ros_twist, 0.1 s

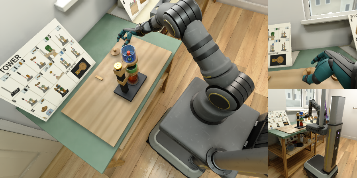R 605 -59 862, 18 76 -62, 97 -23 0, 26, tips 13 12 105, 12 67 106, 5 36 62. Base. Camera 137 320 1486, 33 -29 -90, -77 -64 -8

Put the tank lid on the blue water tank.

twist: {linear: {x: 0.060, y: 0.014, z: -0.079}, angular: {x: -0.04, y: 0.04, z: -0.10}}
gripper: {position: 0.026}
thumb: {thumb_x: 0.000, thumb_y: 0.000, thumb_z: 0.000}
index: {index_x: 0.000, index_y: 0.000, index_z: 0.000}
middle: {middle_x: 0.000, middle_y: 0.000, middle_z: 0.000}
cmd_vel: {linear: {x: 0.000, y: 0.000}, angular: {z: 0.00}}
